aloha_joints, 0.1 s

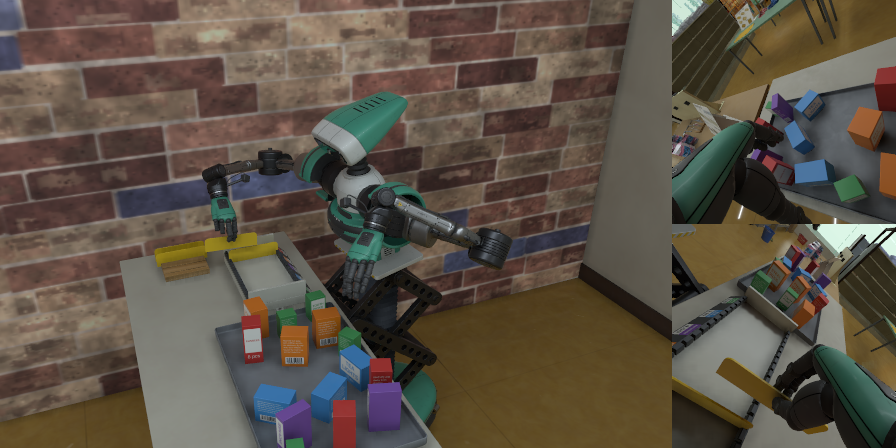R joints 61 74 -44 115 113 -75 -48, 420 -219 963, 1 3 -100, 12 99 3, 0, tips 15 38 124, 23 52 125, 6 52 125, -10 42 56, -22 42 51. L joints 109 117 -60 144 87 -96 53, 299 402 1086, -1 1 -100, -87 -50 0, 96, tips 15 12 123, 21 -106 124, 4 -106 125, -13 -107 122, -28 -104 102. Torso joints 216. Base. Camera 1004 1550 1914, -44 -78 -44, -87 49 0
[1.896, 2.046, -1.051, 2.506, 1.525, -1.669, 0.920, 1.00, 0.015, 0.012, 0.123, 0.021, -0.106, 0.124, 0.004, -0.106, 0.125, -0.013, -0.107, 0.122, -0.028, -0.104, 0.102, 1.070, 1.300, -0.770, 2.014, 1.973, -1.314, -0.830, 0.00, 0.015, 0.038, 0.124, 0.023, 0.052, 0.125, 0.006, 0.052, 0.125, -0.010, 0.042, 0.056, -0.022, 0.042, 0.051, 0.216, 0.000, 0.000, 0.000]

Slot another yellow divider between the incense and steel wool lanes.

[1.897, 2.048, -1.051, 2.507, 1.525, -1.668, 0.920, 1.00, 0.015, 0.012, 0.123, 0.021, -0.106, 0.124, 0.004, -0.106, 0.125, -0.013, -0.107, 0.122, -0.028, -0.104, 0.102, 0.977, 1.384, -0.784, 2.217, 1.953, -1.146, -0.754, 0.00, 0.016, 0.044, 0.121, 0.023, 0.050, 0.124, 0.006, 0.048, 0.124, -0.011, 0.042, 0.056, -0.021, 0.041, 0.051, 0.216, 0.000, 0.000, 0.000]
